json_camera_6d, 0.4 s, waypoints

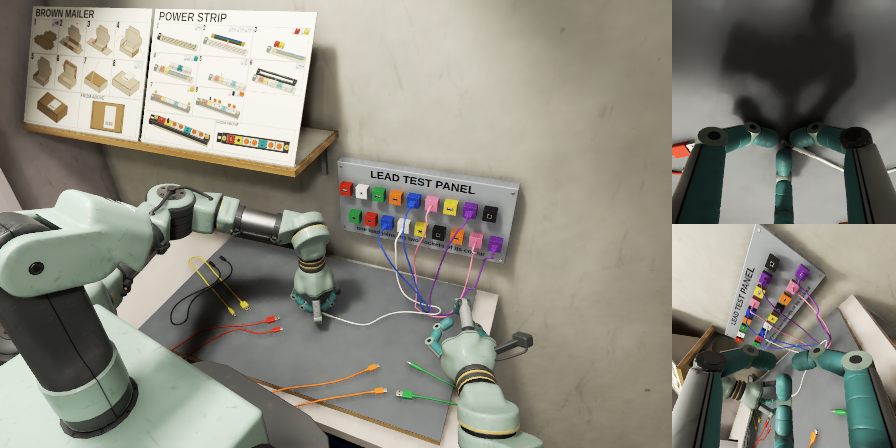R 220 166 830, 6 -46 89, 5 89 46, 19, tips 0 -18 133, 15 9 132, -15 9 132. L -43 215 1089, 6 83 56, 82 -36 45, 16, tips 0 16 132, 14 -8 132, -14 -8 132. Base. Camera 799, -6 -83 -56
{"right": {"position": [0.220, 0.166, 0.830], "rotation": [0.997, -0.018, -0.073, 0.050, 0.887, 0.459], "gripper": 0.019, "thumb": [0.000, -0.018, 0.133], "index": [0.015, 0.009, 0.132], "middle": [-0.015, 0.009, 0.132]}, "left": {"position": [-0.043, 0.215, 1.089], "rotation": [-0.576, -0.427, 0.697, 0.815, -0.362, 0.452], "gripper": 0.016, "thumb": [0.000, 0.016, 0.132], "index": [0.014, -0.008, 0.132], "middle": [-0.014, -0.008, 0.132]}, "base": [0.000, 0.000, 0.000]}

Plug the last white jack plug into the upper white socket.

{"right": {"position": [0.220, 0.166, 0.830], "rotation": [0.997, -0.018, -0.072, 0.049, 0.887, 0.459], "gripper": 0.020, "thumb": [0.000, -0.018, 0.132], "index": [0.015, 0.009, 0.133], "middle": [-0.015, 0.009, 0.132]}, "left": {"position": [-0.043, 0.217, 1.090], "rotation": [-0.576, -0.427, 0.697, 0.816, -0.360, 0.453], "gripper": 0.004, "thumb": [0.000, 0.009, 0.133], "index": [0.008, -0.005, 0.133], "middle": [-0.008, -0.005, 0.133]}, "base": [0.000, 0.000, 0.000]}
